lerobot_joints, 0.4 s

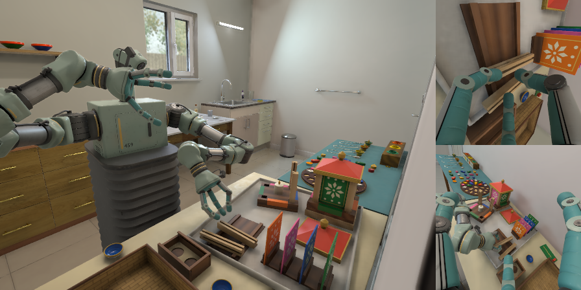R joints 97 44 -45 136 -122 76 -50, 403 -34 464, 53 80 -28, 77 -60 -23, 142, tips 0 -82 147, 71 41 147, -71 41 147. L joints 66 27 -79 128 80 -139 -6, 517 103 79, 70 9 -71, 55 57 61, 32, tips 0 19 147, 16 -10 147, -30 -17 146. Torso joints 325. Base. Camera 1003 -358 521, -71 63 -30, 66 75 1
{"right_j1.pos": 96.9, "right_j2.pos": 44.2, "right_j3.pos": -45.1, "right_j4.pos": 136.1, "right_j5.pos": -121.6, "right_j6.pos": 76.0, "right_j7.pos": -49.8, "right_grip.pos": 100, "right_thumb_x.pos": 0.0, "right_thumb_y.pos": -81.8, "right_thumb_z.pos": 146.7, "right_index_x.pos": 70.7, "right_index_y.pos": 40.8, "right_index_z.pos": 146.7, "right_middle_x.pos": -70.7, "right_middle_y.pos": 40.8, "right_middle_z.pos": 146.7, "left_j1.pos": 66.0, "left_j2.pos": 27.3, "left_j3.pos": -79.2, "left_j4.pos": 128.1, "left_j5.pos": 79.6, "left_j6.pos": -139.4, "left_j7.pos": -5.8, "left_grip.pos": 23, "left_thumb_x.pos": 0.0, "left_thumb_y.pos": 19.1, "left_thumb_z.pos": 146.6, "left_index_x.pos": 16.4, "left_index_y.pos": -9.7, "left_index_z.pos": 146.8, "left_middle_x.pos": -29.7, "left_middle_y.pos": -16.7, "left_middle_z.pos": 146.2, "t1.pos": 325.5, "forward.pos": 0.0, "left.pos": 0.0, "turn_left.pos": 0.0}

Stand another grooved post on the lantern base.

{"right_j1.pos": 96.9, "right_j2.pos": 44.2, "right_j3.pos": -45.2, "right_j4.pos": 136.1, "right_j5.pos": -121.6, "right_j6.pos": 76.0, "right_j7.pos": -49.8, "right_grip.pos": 100, "right_thumb_x.pos": 0.0, "right_thumb_y.pos": -81.8, "right_thumb_z.pos": 146.7, "right_index_x.pos": 70.7, "right_index_y.pos": 40.8, "right_index_z.pos": 146.8, "right_middle_x.pos": -70.7, "right_middle_y.pos": 40.8, "right_middle_z.pos": 146.8, "left_j1.pos": 64.7, "left_j2.pos": 27.6, "left_j3.pos": -79.3, "left_j4.pos": 127.7, "left_j5.pos": 77.0, "left_j6.pos": -137.8, "left_j7.pos": -7.4, "left_grip.pos": 23, "left_thumb_x.pos": 0.0, "left_thumb_y.pos": 18.8, "left_thumb_z.pos": 146.4, "left_index_x.pos": 16.2, "left_index_y.pos": -9.8, "left_index_z.pos": 146.8, "left_middle_x.pos": -29.8, "left_middle_y.pos": -16.8, "left_middle_z.pos": 146.2, "t1.pos": 325.5, "forward.pos": -0.1, "left.pos": 0.1, "turn_left.pos": 0.0}
